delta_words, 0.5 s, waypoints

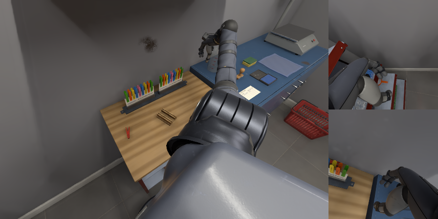R 240 453 753, 0 100 0, -33 0 94, 45, tips 15 17 125, 24 77 125, 6 77 126, -10 40 66, -22 39 60. L -610 453 -108, 0 100 0, 93 0 -35, 36, tips 15 -21 124, 24 -72 125, 6 -73 125, -10 -40 66, -21 -39 60. Base. Head -58 52. Camera 664, 0 79 62, 100 0 0

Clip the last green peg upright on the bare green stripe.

done
